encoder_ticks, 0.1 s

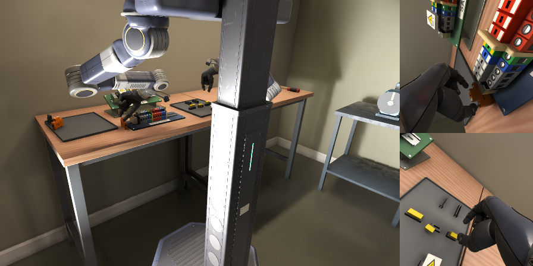R joints 88 44 -72 108 47 -76 0, 456 -370 928, 4 1 -100, 100 4 4, 11, tips 15 28 124, 15 65 125, 6 43 74, -10 40 66, -21 39 60. L joints 25 60 -108 107 12 -116 67, 416 161 876, 1 64 -76, -100 0 -1, 23, tips 15 -21 124, 15 -73 125, 7 -43 74, -10 -40 66, -22 -39 60. Torso joints 591. Base. Camera -579 570 1235, 70 -60 -39, -65 -76 3
3048,2549,1230,3275,2585,1183,2049,11,15,28,124,15,65,125,6,43,74,-10,40,66,-21,39,60,2338,2729,817,3268,2188,733,2810,23,15,-21,124,15,-73,125,7,-43,74,-10,-40,66,-22,-39,60,591,0,0,2048

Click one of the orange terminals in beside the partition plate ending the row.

3049,2548,1229,3275,2584,1184,2048,11,15,28,124,15,65,126,5,43,74,-10,40,66,-21,39,60,2331,2751,808,3271,2215,736,2831,23,15,-20,124,15,-72,125,7,-43,74,-10,-41,65,-21,-39,60,591,0,0,2048
